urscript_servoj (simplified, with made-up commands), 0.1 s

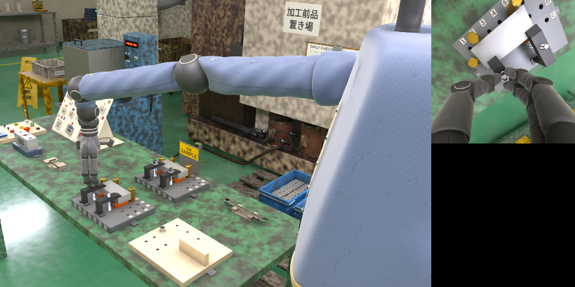R joints 85 13 -112 25 -76 23 -15, 1032 -295 90, -5 7 -100, -51 86 9, 4, tips 0 -15 176, 15 12 178, -15 11 178. Torso joints 842. Base. Camera 49 773 825, 38 -84 -38, -90 -43 4
servoj([1.4791, 0.2258, -1.9591, 0.4423, -1.3342, 0.4056, -0.2664])
rq_move(249)
set_thumb([0.000, -0.015, 0.176])
set_index([0.015, 0.012, 0.178])
set_middle([-0.015, 0.011, 0.178])
set_torso([0.842])
set_base([0.000, 0.000, 0.0000])

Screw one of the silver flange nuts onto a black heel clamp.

servoj([1.4566, 0.3110, -1.7770, 0.5653, -1.3393, 0.2301, 0.1679])
rq_move(255)
set_thumb([0.000, -0.011, 0.175])
set_index([0.015, 0.007, 0.176])
set_middle([-0.015, 0.006, 0.176])
set_torso([0.841])
set_base([0.000, 0.000, 0.0005])
